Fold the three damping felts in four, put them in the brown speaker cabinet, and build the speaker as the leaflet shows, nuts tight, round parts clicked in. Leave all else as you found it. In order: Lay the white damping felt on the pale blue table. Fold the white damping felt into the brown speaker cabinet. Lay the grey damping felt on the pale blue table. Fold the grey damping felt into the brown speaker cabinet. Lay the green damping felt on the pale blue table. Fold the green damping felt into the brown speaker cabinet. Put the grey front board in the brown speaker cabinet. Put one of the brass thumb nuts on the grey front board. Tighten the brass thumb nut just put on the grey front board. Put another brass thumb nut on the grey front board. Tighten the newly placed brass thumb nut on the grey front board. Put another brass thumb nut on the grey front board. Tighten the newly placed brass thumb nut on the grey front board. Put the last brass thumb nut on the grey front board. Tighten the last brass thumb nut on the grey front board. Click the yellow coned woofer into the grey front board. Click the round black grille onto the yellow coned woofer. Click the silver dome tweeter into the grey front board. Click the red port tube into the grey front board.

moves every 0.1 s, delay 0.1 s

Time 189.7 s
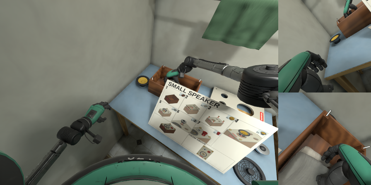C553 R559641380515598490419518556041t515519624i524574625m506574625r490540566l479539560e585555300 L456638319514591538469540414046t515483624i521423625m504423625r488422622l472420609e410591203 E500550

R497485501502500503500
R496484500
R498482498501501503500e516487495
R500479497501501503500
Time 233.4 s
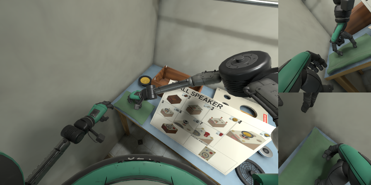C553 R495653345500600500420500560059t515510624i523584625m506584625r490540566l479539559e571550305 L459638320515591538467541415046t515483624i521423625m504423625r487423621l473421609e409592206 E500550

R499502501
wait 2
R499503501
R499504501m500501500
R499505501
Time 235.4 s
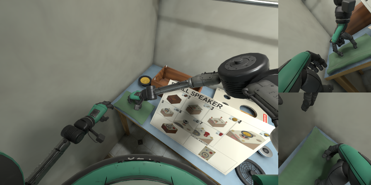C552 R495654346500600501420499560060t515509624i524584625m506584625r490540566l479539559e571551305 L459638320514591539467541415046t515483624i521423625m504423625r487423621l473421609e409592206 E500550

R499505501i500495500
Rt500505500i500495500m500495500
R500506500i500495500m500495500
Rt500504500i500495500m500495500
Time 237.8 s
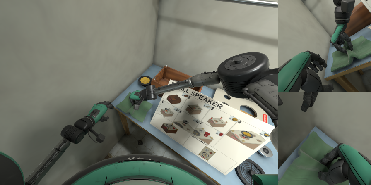C552 R495653346500600500420500560010t514529626i525552626m507554627r490540566l479539559e571551305 L459638320515591539467541415046t515483624i521423625m504423625r487423621l473421609e409592206 E500550

Rt501514497i498494498m499495497
Rt503525493i497490496m499491495r500501498l500501498
Rt504535488i495485494m498487492r500500497
Rt504535486i495485493m498486491r500500497l501500497
Rt504534486m497486492r500500497l501500498
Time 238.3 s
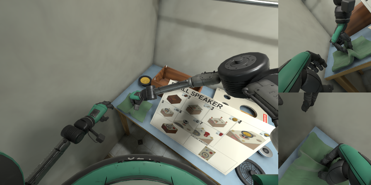C552 R495654346500600500420500560005t514531625i524550626m508552626r490540564l479540558e571551305 L459638320515591539467541415046t515483624i521423625m504423625r487423621l473421609e409592206 E500550

R500505502500500500500t505534486i496484493m497486492r500500497l501500498
Rr500500497l500500498
R500506502r500500497l500500498
Rm499485492l500500498
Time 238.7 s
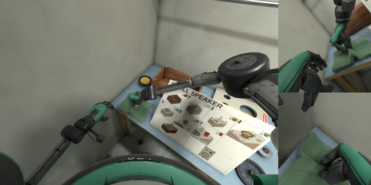C552 R495654346500600500420500560004t513532625i524549625m506552625r490540561l479540555e571551305 L459638320515591539467541415046t515483624i521423625m504423625r487423621l473421609e409592206 E500550

Rr500501498l500501498
Rl500501498
Rt505535486r499501498
Rr499501499l500501499
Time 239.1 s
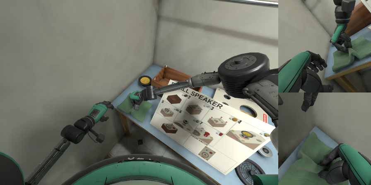C552 R495654346500600500420500560002t514532625i526547625m508551625r490541557l479541552e571551305 L459638320515591539467541415046t515483624i521423625m504423625r487423621l473421609e409592206 E500550

hold
R499505501r500502499l500501499
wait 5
R499502501
hold
R499499501
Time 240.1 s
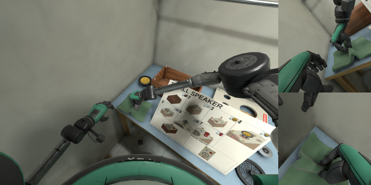C552 R495653345500600500420500560002t514532625i526547625m508551626r490543556l478542551e571551305 L459638320515591538467541415046t515483624i521423625m504423625r487423621l473421609e409592206 E500550

R500496501
R500493502
R500491502
R499490501
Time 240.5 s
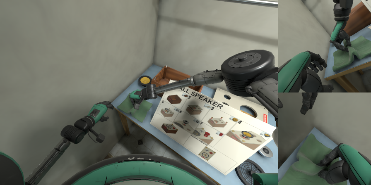C553 R495651345500600500420500560002t514532625i526547625m508551626r490543556l478542551e572550305 L459638320515591538467541415046t515483624i521423625m504423625r487423621l473421609e409592206 E500550

R499489501
R499487501499500500500
R500484502
R500482502
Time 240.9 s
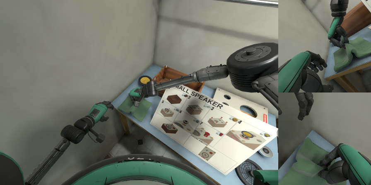C553 R495645345500600500420500560002t514532625i526547625m508551626r490543556l478542551e574545306 L459638320515591538467541415046t515483624i521423625m504423625r487423621l473421609e409592206 E500550

R499480502e513486498
R499480502e514486497
R500480502e513486497
R499479503e512486497
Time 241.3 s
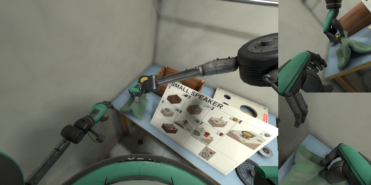C553 R495636346500600500420500560002t514532625i526547625m508551626r490543556l478542551e576540306 L459638320515591538467541415046t515483624i521423625m504423625r487423621l473421609e409592206 E500550

R499480502e513488496
R499480502e512488496
R500480502
R500481502
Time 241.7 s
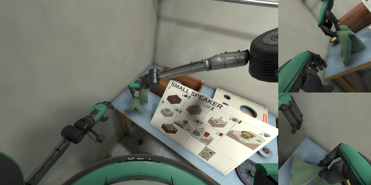C552 R496627346500600500420500560002t514532625i526547625m508551626r490543556l478542551e579535305 L459639320515591538467541415046t515483624i521423625m504423625r487423621l473421609e409592206 E500550

R499483501
R499487502
R499492501
R499497501
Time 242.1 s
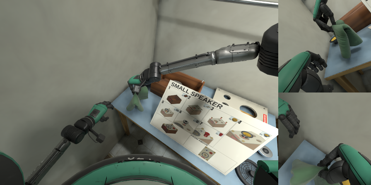C552 R496620347500600500420500560002t514532625i526547625m508551626r490543556l478542551e581530304 L459639320515591538467541415046t515483624i521423625m504423625r487423621l473421609e409592206 E500550

hold
hold
hold
hold
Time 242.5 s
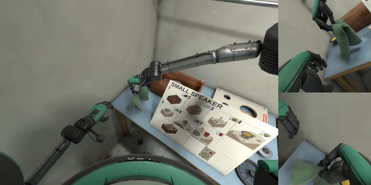C552 R496620347500600500420500560002t514532625i526547625m508551626r490543556l478542551e581530304 L459639320515591538467541415046t515483624i521423625m504423625r487423621l473421609e409592206 E500550

hold
hold
hold
hold
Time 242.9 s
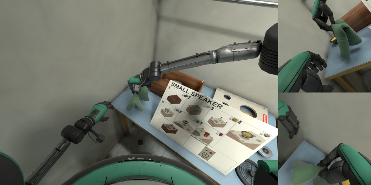C552 R496620347500600500420500560002t514532625i526547625m508551626r490543556l478542551e581530304 L459639320515591538467541415046t515483624i521423625m504423625r487423621l473421609e409592206 E500550

hold
hold
hold
hold
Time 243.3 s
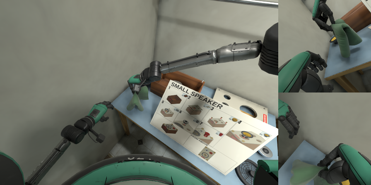C552 R496620347500600500420500560002t514532625i526547625m508551626r490543556l478542551e581530304 L459639320515591538467541415046t515483624i521423625m504423625r487423621l473421609e409592206 E500550

hold
hold
hold
hold
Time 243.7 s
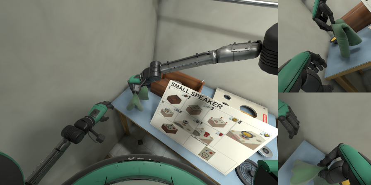C552 R496620347500600500420500560002t514532625i526547625m508551626r490543556l478542551e581530304 L459639320515591538467541415046t515483624i521423625m504423625r487423621l473421609e409592206 E500550

hold
hold
hold
R501496503
R503489505
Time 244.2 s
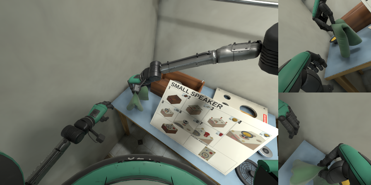C552 R496620347500600500420500560002t514532625i526547625m508551626r490543556l478542551e581530304 L459639320515591538467541415046t515483624i521423625m504423625r487423621l473421609e409592206 E500550

R506480508
R509472510
R511467511e517478489
R512465511500501500500
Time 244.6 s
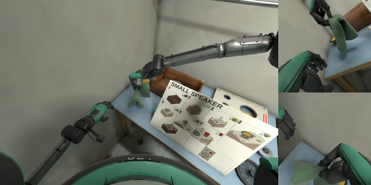C553 R499612349500600500420500560002t514532625i526547625m508551626r490543556l478542551e584525303 L459639320515591538467541415046t515483624i521423625m504423625r487423621l473421609e409592206 E500550

R512464512
R512464513
R515469514
R520475514
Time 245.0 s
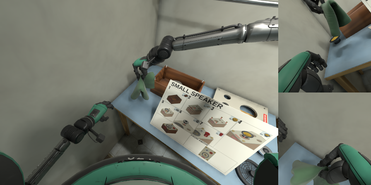C553 R504596354500600500421499561002t514532625i526547625m508551626r490543556l478542551e589518299 L459638320515591538467541415046t515483624i521423625m504423625r487423621l473421609e409592206 E500550

R526483516
R531489517e522504487
R534494518499501499500e521505487
R536495518e519506488
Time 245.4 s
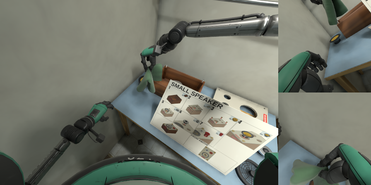C553 R515587360499600500421499561002t514532625i526547625m508551626r490543556l478542551e596518295 L459638320515591538467541415046t515483624i521423625m504423625r487423621l473421609e409592206 E500550

R536497518
R536497517
R536496518
R536495518
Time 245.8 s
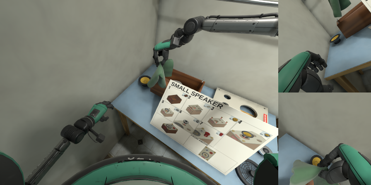C553 R530585367500600500421500561002t514532625i526547625m508551626r490543556l478542551e602521292 L459638320515591538467541415046t515483624i521423625m504423625r487423621l473421609e409592206 E500550

R536497516
R536497513e511504491
R536499506
R537500499500499500500
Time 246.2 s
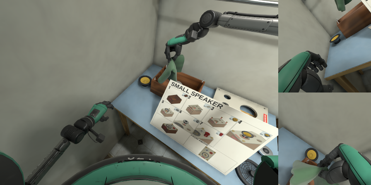C553 R545583373500600500421500561002t514532625i526547625m508551626r490543556l478542551e605524289 L459638320515591538467541415046t515483624i521423625m504423625r487423621l473421609e409592206 E500550

R537503492
R538503489500499500500
R537504487
R537504486499499499500e517505477
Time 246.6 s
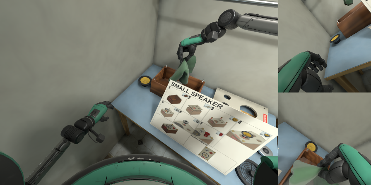C553 R561583371500600500420499560002t514532625i526547625m508551626r490543556l478542551e613527282 L459638320515591538467541415046t515483624i521423625m504423625r487423621l473421609e409592206 E500550

R537504487499499499500e515504478
R537503487e514504478
R536506486499499500500e513506479
R535505486499498499500
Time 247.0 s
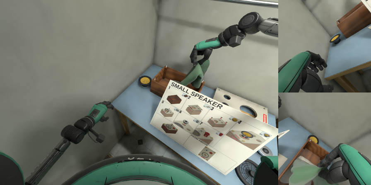C552 R575584366500600500420500560002t514532625i526547625m508551626r490543556l478542551e619528274 L459639320515591539467541415046t515483624i521423625m504423625r487423621l473421609e409592206 E500550

R532508485498499498500
R529510483497500496500
R526513482496500495500
R524513482496500495500
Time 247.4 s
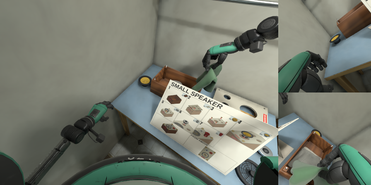C553 R592587358503600498419503559002t514532625i526547625m508551626r490543556l478542551e623530266 L459638320515591538467541415046t515483624i521423625m504423625r487423621l473421609e409592206 E500550

R523514483496500495500
R522515484496500495500
R517517487496500495500
R512519491496500495500
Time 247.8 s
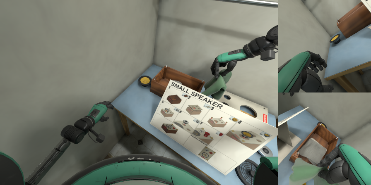C553 R602592351509599493420511558002t514532625i526547625m508551625r490543556l478542551e626532261 L459638320515591538467541415046t515483624i521423625m504423625r487423621l473421609e409592206 E500550

R506522495496499495500
R503523498496500495500m497485492
R499523500496500495500
R498521502497500495500e497499508
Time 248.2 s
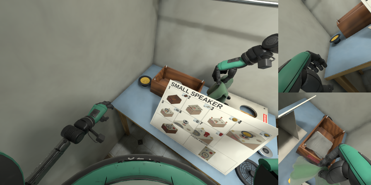C553 R607601348516598488420520557002t513532625i526547625m507551625r490543556l478542551e625533261 L459638320515591538467541415046t515483624i521423625m504423625r487423621l473421609e409592206 E500550

R494516504497500496500
R490510508498500496500
R486507510498500497500
R484504511498500497500
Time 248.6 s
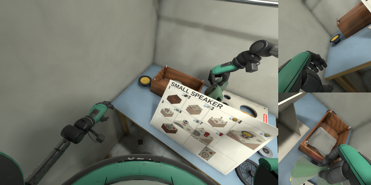C553 R605607349522596484422527556002t513532626i526546624m506551625r490543556l478542551e623533266 L459638320514591538467541415046t515483624i521423625m504423625r487423621l473421609e409592206 E500550

R483503512498500497500
R483503512
R483503512499500498500
R483503512498500497500
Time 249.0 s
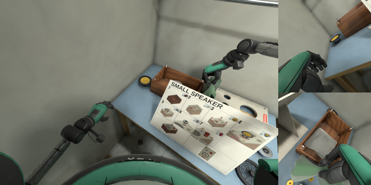C553 R600608353525595482423531556002t513531626i526546624m506550625r490543556l478542551e620532273 L459638320514591538467541415046t515483624i521423625m504423625r487423621l473421609e409592206 E500550

R483503513498500497500
R483503513499500497500
R484503512499500498500
R484504511499500498500
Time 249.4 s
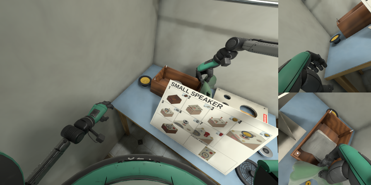C553 R593609357528594480424535555002t513531626i526546624m506550625r490543556l478542551e615532279 L459638320514591538467541415046t515483624i521423625m504423625r487423621l473421609e409592206 E500550

R486507510e490499513
R487509509499500499500e490500512
R489511509
R489512508
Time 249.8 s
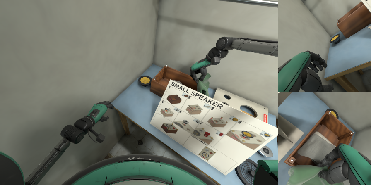C553 R587611362530593478425537554002t513531626i526546624m506550625r490543556l478542551e610532285 L459638320514591538467541415046t515483624i521423625m504423625r487423621l473421609e409592206 E500550

R489513508
R489513507
R490513507
R491511507
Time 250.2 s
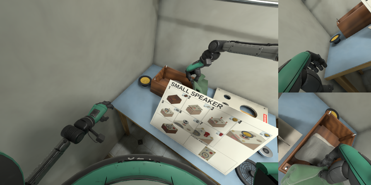C553 R583616365530593478425538554002t513531626i526546624m506550625r490543556l478542551e606534289 L459638320514591538467541415046t515483624i521423625m504423625r487423621l473421609e409592206 E500550

R492509506
R494506504
R497504502
hold
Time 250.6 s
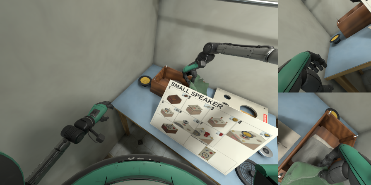C553 R580620367530593478425537554002t513531626i526546624m506550625r490543556l478542551e604536292 L459638320515591538467541415046t515483624i521423625m504423625r487423621l473421609e409592206 E500550

hold
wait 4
R499500500
hold
R499501501
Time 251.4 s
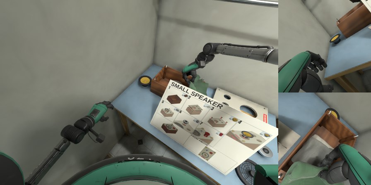C553 R580620367530593478425537554002t513531626i526546624m506550625r490543556l478542551e604536292 L459638320515591538467541415046t515483624i521423625m504423625r487423621l473421609e409592206 E500550

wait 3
R498502501
R496504502
R494506503
R492508504
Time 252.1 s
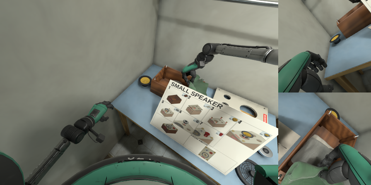C553 R580620367530593478425537554002t513531626i526546624m506550625r490543556l478542551e603537292 L459638320514591538467541415046t515483624i521423625m504423625r487423621l473421609e409592206 E500550

R490510505
R490511505
R490510505
R490509506
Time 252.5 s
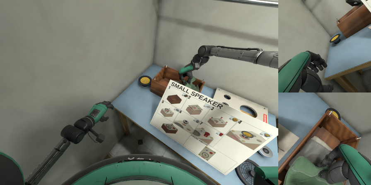C553 R576624369530593478425538554002t513531626i526546624m506550625r490543556l478542551e600539294 L459638320514591538467541415046t515483624i521423625m504423625r487423621l473421609e409592206 E500550

R490510506
R490510505
R491510505501499500500
R491510506
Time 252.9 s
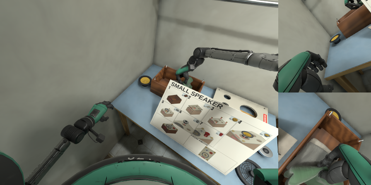C553 R573627370530593478425537554002t513531626i526546624m506550625r490543556l478542551e597541296 L459638320514591538467541415046t515483624i521423625m504423625r487423621l473421609e409592206 E500550

R491510506501500501500
R490509507
R491510506501500501500
R490509506501500502500
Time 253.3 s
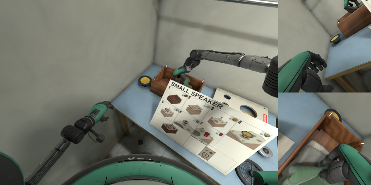C553 R569631373529593479424536554002t513532626i526546624m506550625r490543556l478542551e593544298 L459638320514591538467541415046t515483624i521423625m504423625r487423621l473421609e409592206 E500550

R491509506502500502500
R491509507502500503500
R490508507503500503500
R490508507503500503500
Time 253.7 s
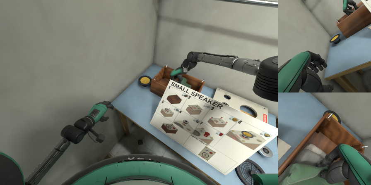C553 R566634375525595482423531555002t513532626i526546624m506551625r490543556l478542551e590547299 L459638320515591538467541415046t515483624i521423625m504423625r487423621l473421609e409592206 E500550

R490507507503500503500
R491507507502500504500
R493506505502500503500
R495505503
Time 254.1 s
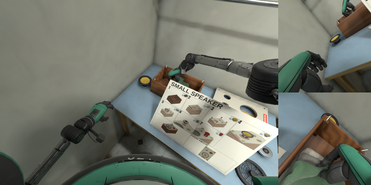C553 R562637378521597485422526556002t513532626i526546624m506551626r490543556l478542551e588550300 L459638320515591538467541415046t515483624i521423625m504423625r487423621l473421609e409592206 E500550

hold
hold
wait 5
Ri494489495m499486492
Rt504523492i496498499m500496496r500499502l500499501
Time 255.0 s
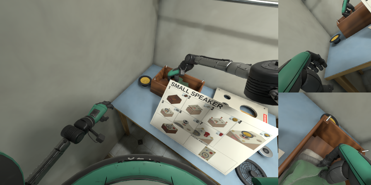C553 R561638378520597486421525557002t513532626i526546624m506551626r490543556l478542551e587551300 L459638320515591538467541415046t515483624i521423625m504423625r487423621l473421609e409592206 E500550

R499501501500500501500t503502497i500514501m501512499r500498506l501499503
Rt503488499i502523501m501522500l501498507
R499501501500500501500t503485500i500524499m500521500l500499505
R499501500t501485500i499518498r500500502
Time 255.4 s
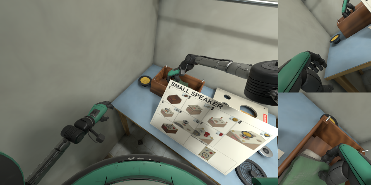C553 R561637378519597486421524557023t515527624i524564626m507567625r490541562l479540556e587552300 L459638320515591538467541415046t515483624i521423625m504423625r487423621l473421609e409592206 E500550

Rt500494500i500507499m500504500r500500502l500500502
R500501500501500501500t500499500i500501500r500500502
Ri500498501r500500502e504497499
Rr500500502l500500501
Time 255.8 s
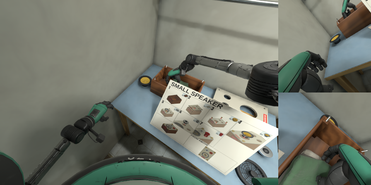C553 R561637378518598487421522557042t515518624i524576625m507575625r490541564l478540558e588552299 L459638320515591538467541415046t515483624i521423625m504423625r487423621l473421609e409592206 E500550

Ri500499500
hold
hold
R499499501
R498495501501500501500
